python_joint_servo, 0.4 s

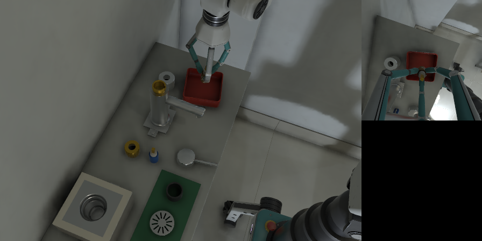R joints 101 64 -92 133 95 -91 -96, 460 -242 88, 0 0 -100, -97 26 0, 19, tips 0 -16 198, 14 8 199, -14 8 199. Torso joints 313. Base. Camera 369 355 840, 13 -49 -86, -95 -31 4
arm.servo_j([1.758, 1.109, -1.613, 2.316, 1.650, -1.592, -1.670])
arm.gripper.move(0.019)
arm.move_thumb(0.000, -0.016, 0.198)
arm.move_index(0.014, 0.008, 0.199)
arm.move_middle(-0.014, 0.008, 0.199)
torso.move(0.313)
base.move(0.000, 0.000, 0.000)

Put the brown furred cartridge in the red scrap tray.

arm.servo_j([1.674, 1.105, -1.654, 2.314, 1.544, -1.531, -1.667])
arm.gripper.move(0.004)
arm.move_thumb(0.000, -0.001, 0.193)
arm.move_index(-0.008, -0.005, 0.189)
arm.move_middle(0.008, -0.003, 0.190)
